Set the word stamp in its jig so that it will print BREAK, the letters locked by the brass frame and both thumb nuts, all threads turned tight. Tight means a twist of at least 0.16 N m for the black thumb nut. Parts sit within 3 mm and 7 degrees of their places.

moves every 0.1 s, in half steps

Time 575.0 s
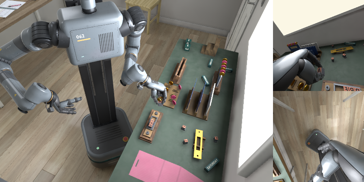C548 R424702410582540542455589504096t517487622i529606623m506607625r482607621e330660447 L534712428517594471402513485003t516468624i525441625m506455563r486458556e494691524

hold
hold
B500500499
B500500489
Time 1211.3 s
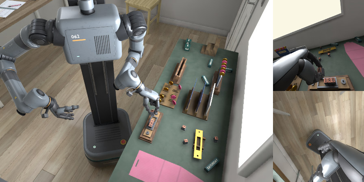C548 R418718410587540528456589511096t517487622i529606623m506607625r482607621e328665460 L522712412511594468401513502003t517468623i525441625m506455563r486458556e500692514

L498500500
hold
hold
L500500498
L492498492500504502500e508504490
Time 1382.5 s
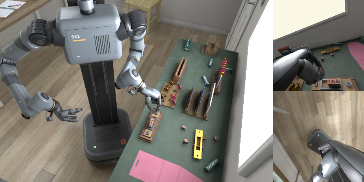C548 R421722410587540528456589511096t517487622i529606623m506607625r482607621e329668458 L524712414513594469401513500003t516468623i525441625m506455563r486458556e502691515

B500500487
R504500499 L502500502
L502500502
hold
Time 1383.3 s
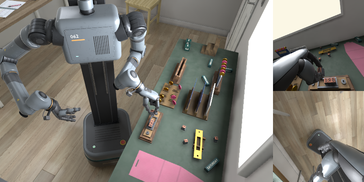C548 R419722410588540526456589512096t517487622i529606623m506607625r482607621e329669460 L522712412512594469401513502003t516468623i525441625m506455563r486458556e503691514

L515496476
L516500472500496500500
L515502474498496498500
L509502484
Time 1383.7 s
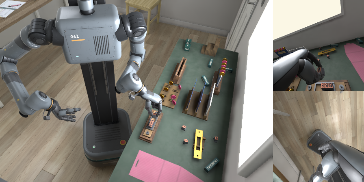C548 R419722410588540526456589512096t517487622i529606623m506607625r482607621e329669460 L526712406513594469401513500003t516468623i525441625m506455563r486458556e503694507

hold
hold
hold
B499500500
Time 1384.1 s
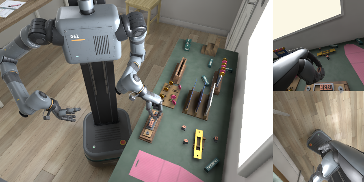C548 R419722410588540526456589512096t517487622i529606623m506607625r482607621e329668460 L526712406513594468401513500003t516468623i525441625m506455563r486458556e503694507

B490500500
B475500500
B463500501
L499494513 B461500501
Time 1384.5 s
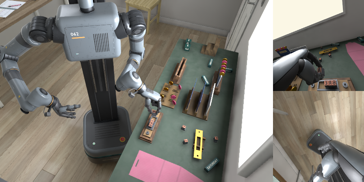C548 R418722418588540526456589513096t517487622i529606623m506607625r482607621e327669469 L524712414513594469401513500003t516468623i525441625m506455563r486458556e501694516

B469500500
B485500500
hold
hold
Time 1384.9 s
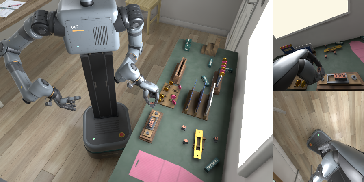C548 R416721428588540526456589512096t517487622i529606623m506607625r482607621e326668478 L523711424513594468401513500003t516468623i525441625m506455563r486458556e499694525

hold
hold
hold
hold
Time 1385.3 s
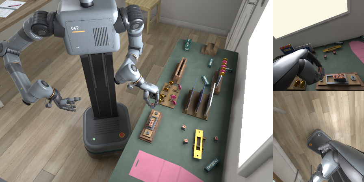C548 R416721428588540526456589512096t517487622i529606623m506607625r482607621e326668477 L523711424513594468401513500003t516468623i525441625m506455563r486458556e499694524

hold
L501500506502500502500
L501496520502498502500
L502498526
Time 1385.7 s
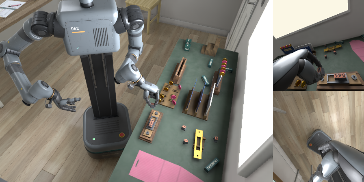C548 R416722427588540526456589512096t517487622i529606623m506607625r482607621e326669477 L523711425512594469401513499003t516468623i525441625m506455563r486458556e499694526

L501502524500498500500
hold
L500500502
hold
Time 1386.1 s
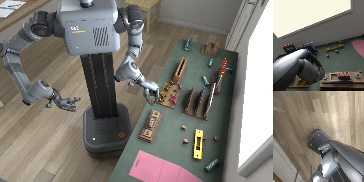C548 R416722427588540526456589512096t517487622i529606623m506607625r482607621e326669477 L523712428512594470401512498003t516468623i525441625m506455563r486458556e499692529

hold
B501500500
B510500500
B524500500
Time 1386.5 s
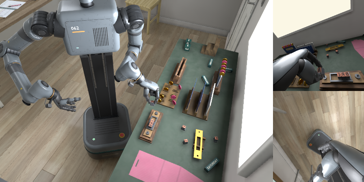C548 R416721427588540526456589512096t517487622i529606623m506607625r482607621e326669476 L523711427512594469401513498003t516468623i525441625m506455563r486458556e499692527

B536500500
B539500500
B532500500
B516500500
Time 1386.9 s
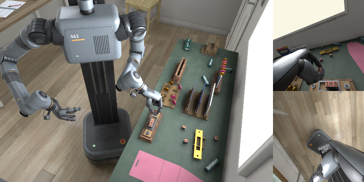C548 R420722409588540526456589513096t517487622i529606623m506607625r482607621e329669460 L527712410512595470401512498003t516468623i525441625m506455563r486458556e502692512

hold
L497494515498500498500
hold
hold
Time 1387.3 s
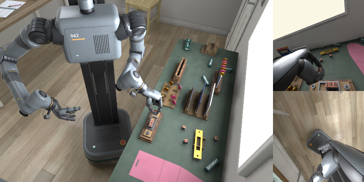C548 R419721411588540526456589512096t517487622i529606623m506607625r482607621e329668460 L526711412513594469401513498003t516468623i525441625m506455563r486458556e502692512

hold
hold
hold
L503496493e509506486
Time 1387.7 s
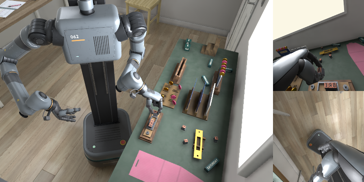C548 R419722410588540526456589512096t517487622i529606623m506607625r482607621e329669460 L526712411513594469401513498003t516468623i525441625m506455563r486458556e502692512

L506496480e516510472
L508500473500498500500e512512471
L507504476498498500500e505510476
L503502487
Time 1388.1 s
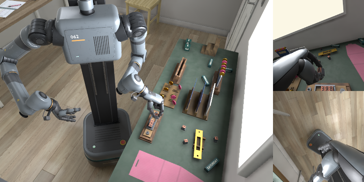C548 R419722410588540526456589512096t517487622i529606623m506607625r482607621e329669460 L528712406513594469401513497003t516468623i525441625m506455563r486458556e504695506

hold
L500498500
hold
hold
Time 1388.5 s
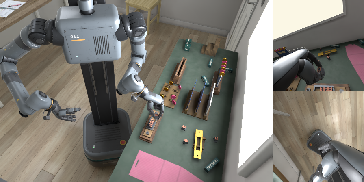C548 R419722410588540526456589512096t517487622i529606623m506607625r482607621e329669460 L528711405513594469401513497003t516468623i525441625m506455563r486458556e504695505

hold
B496500500
B484500500
B469500500
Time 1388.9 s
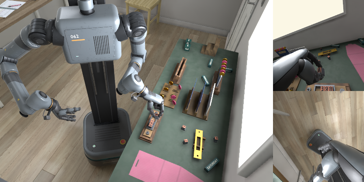C548 R419722412588540526456589513096t517487622i529606623m506607625r482607621e328669463 L528712407513594469401513497003t516468623i525441625m506455563r486458556e504695508

B461500500
B464500500
B476500500
hold
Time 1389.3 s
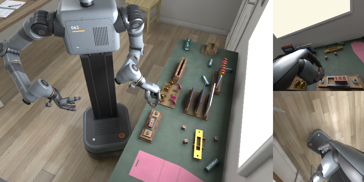C548 R416721429588540525456589512096t517487622i529606623m506607625r482607621e326669477 L524711425513594468401513497003t516468623i525441625m506455563r486458556e501695523

hold
hold
hold
hold
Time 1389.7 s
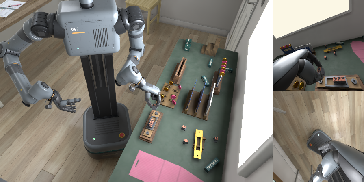C548 R416722426588540526456589513096t517487622i529606623m506607625r482607621e326669477 L525712422513594469401513497003t516468623i525441625m506455563r486458556e501695522

hold
Lt505484495
hold
hold
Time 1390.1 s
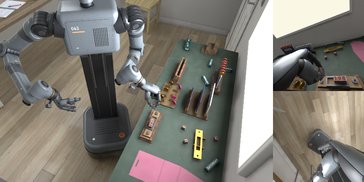C548 R416722427588540526456589512096t517487622i529606623m506607625r482607621e326669477 L525712422513594469401513497003t517468623i525441625m506455563r486458556e501695523

hold
L499496513
L497496521502500502500
L498500525
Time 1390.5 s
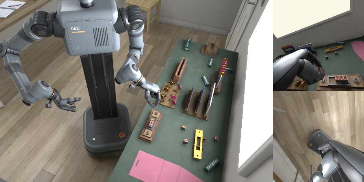C548 R416722427588540526456589512096t517487622i529606623m506607625r482607621e326669477 L525711425513594469401513497003t517468623i525441625m506455563r486458556e501694525

L498504525500498500500
L498502517500498498500
hold
hold
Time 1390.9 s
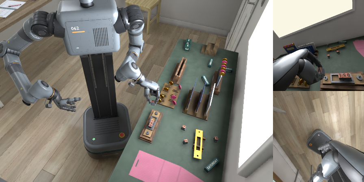C548 R416722427588540526456589512096t517487622i529606623m506607625r482607621e326669477 L524711429514594470401513497003t517468623i525441625m506455563r486458556e500692529

hold
hold
B501500500
B510500500
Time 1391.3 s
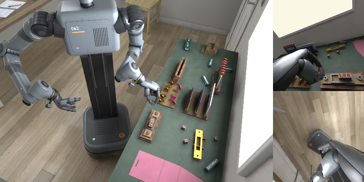C548 R416722427588540526456589512096t517487622i529606623m506607625r482607621e326669477 L524711428514594470401513496003t517468623i525441625m506455563r486458556e500692528

B525500500
B536500500
B539500500
B531500500
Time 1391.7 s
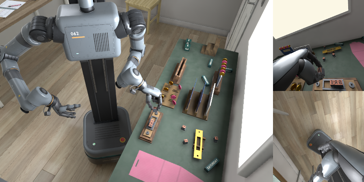C548 R419722413588540526456589512096t517487622i529606623m506607625r482607621e328669464 L527712414514594470401513497003t517468623i525441625m506455563r486458556e503692515

B515500500
hold
Lt503484495
hold
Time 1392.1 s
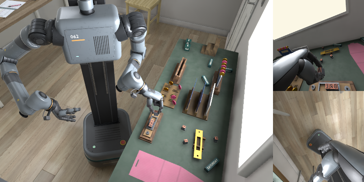C548 R419721411588540526456589512096t517487622i529606623m506607625r482607621e329669460 L527711412514594469401513496003t517468623i525441625m506455563r486458556e504692511

hold
hold
hold
hold
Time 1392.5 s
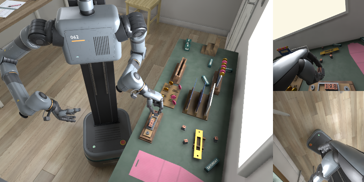C548 R419722409588540526456589512096t517487622i529606623m506607625r482607621e329669460 L527712411514594470401513497003t517468623i525441625m506455563r486458556e504692511

L487496497500504500500
L474496485500510502500
L470500478500512502500
L471502480498510500500
